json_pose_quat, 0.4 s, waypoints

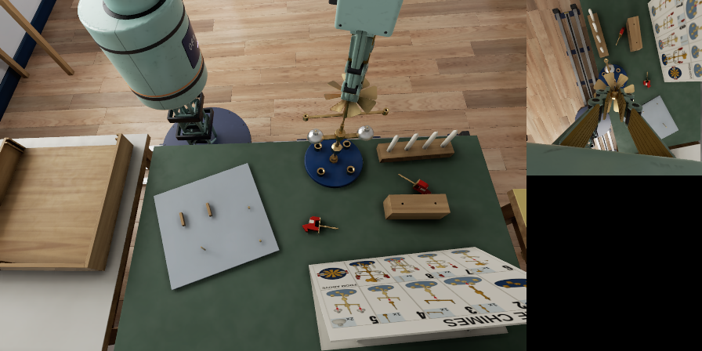R 587 -396 1132, 1 -3 -100, -34 -94 2, 18. Camera 466 -801 1602, -10 41 -91, 99 3 -10
{"arm": {"position": [0.587, -0.396, 1.132], "rotation": [0.012, 0.985, -0.172, 0.009], "gripper": 0.018}}

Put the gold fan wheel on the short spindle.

{"arm": {"position": [0.586, -0.396, 1.101], "rotation": [0.012, 0.985, -0.172, 0.008], "gripper": 0.009}}
